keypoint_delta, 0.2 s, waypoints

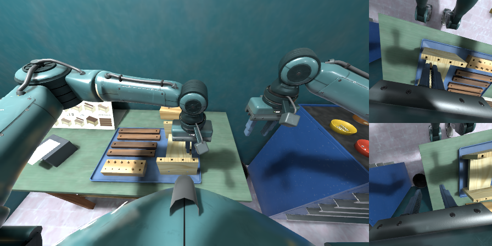R 237 309 267, 0 100 1, -100 0 -1, 46. L 21 363 235, 0 100 0, -100 0 3, 6. Base. Head 0 45. Camera 558, 0 71 71, 100 0 0

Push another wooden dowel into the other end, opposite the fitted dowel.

R500500500 L514517499508500500495500500 B500500500
